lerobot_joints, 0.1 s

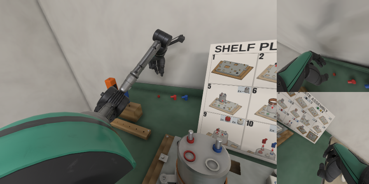R joints 45 75 10 121 91 -98 13, 428 -331 277, 0 0 -100, 94 34 1, 10, tips 18 29 107, 17 65 108, 6 44 74, -10 40 66, -22 39 59. L joints 67 55 -19 78 21 -106 58, 567 567 176, 2 -1 -100, -30 -95 0, 29, tips 15 -25 124, 24 -69 126, 6 -69 125, -10 -41 66, -22 -39 60. Torso joints 173. Base. Head 57 24. Camera 148 78 440, 40 77 -50, 82 -54 -18
{"right_j1.pos": 44.9, "right_j2.pos": 74.7, "right_j3.pos": 10.4, "right_j4.pos": 120.5, "right_j5.pos": 91.0, "right_j6.pos": -98.0, "right_j7.pos": 13.4, "right_grip.pos": 11, "right_thumb_x.pos": 17.6, "right_thumb_y.pos": 29.0, "right_thumb_z.pos": 106.6, "right_index_x.pos": 17.5, "right_index_y.pos": 65.3, "right_index_z.pos": 108.3, "right_middle_x.pos": 6.3, "right_middle_y.pos": 43.5, "right_middle_z.pos": 74.0, "right_ring_x.pos": -10.0, "right_ring_y.pos": 40.0, "right_ring_z.pos": 65.9, "right_little_x.pos": -21.7, "right_little_y.pos": 39.1, "right_little_z.pos": 59.1, "left_j1.pos": 67.3, "left_j2.pos": 54.9, "left_j3.pos": -18.8, "left_j4.pos": 78.5, "left_j5.pos": 21.3, "left_j6.pos": -106.0, "left_j7.pos": 58.3, "left_grip.pos": 30, "left_thumb_x.pos": 14.6, "left_thumb_y.pos": -25.2, "left_thumb_z.pos": 124.4, "left_index_x.pos": 23.5, "left_index_y.pos": -68.8, "left_index_z.pos": 125.8, "left_middle_x.pos": 6.1, "left_middle_y.pos": -68.6, "left_middle_z.pos": 125.3, "left_ring_x.pos": -10.1, "left_ring_y.pos": -40.6, "left_ring_z.pos": 66.3, "left_little_x.pos": -21.6, "left_little_y.pos": -39.0, "left_little_z.pos": 59.7, "t1.pos": 173.2, "forward.pos": 0.0, "left.pos": 0.0, "turn_left.pos": 0.0, "pan.pos": 57.1, "tilt.pos": 23.6}

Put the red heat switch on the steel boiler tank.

{"right_j1.pos": 45.2, "right_j2.pos": 74.8, "right_j3.pos": 10.3, "right_j4.pos": 120.5, "right_j5.pos": 91.1, "right_j6.pos": -98.0, "right_j7.pos": 13.5, "right_grip.pos": 11, "right_thumb_x.pos": 17.7, "right_thumb_y.pos": 28.6, "right_thumb_z.pos": 106.6, "right_index_x.pos": 17.5, "right_index_y.pos": 64.6, "right_index_z.pos": 108.2, "right_middle_x.pos": 6.3, "right_middle_y.pos": 43.7, "right_middle_z.pos": 73.8, "right_ring_x.pos": -10.1, "right_ring_y.pos": 39.8, "right_ring_z.pos": 65.5, "right_little_x.pos": -21.2, "right_little_y.pos": 39.7, "right_little_z.pos": 58.6, "left_j1.pos": 57.9, "left_j2.pos": 58.1, "left_j3.pos": -17.3, "left_j4.pos": 81.1, "left_j5.pos": 24.8, "left_j6.pos": -100.1, "left_j7.pos": 61.6, "left_grip.pos": 30, "left_thumb_x.pos": 14.6, "left_thumb_y.pos": -25.1, "left_thumb_z.pos": 124.4, "left_index_x.pos": 23.5, "left_index_y.pos": -69.0, "left_index_z.pos": 125.9, "left_middle_x.pos": 6.1, "left_middle_y.pos": -68.8, "left_middle_z.pos": 125.4, "left_ring_x.pos": -10.1, "left_ring_y.pos": -40.6, "left_ring_z.pos": 66.3, "left_little_x.pos": -21.4, "left_little_y.pos": -39.0, "left_little_z.pos": 59.8, "t1.pos": 172.8, "forward.pos": -0.2, "left.pos": -0.1, "turn_left.pos": 0.0, "pan.pos": 57.0, "tilt.pos": 23.6}
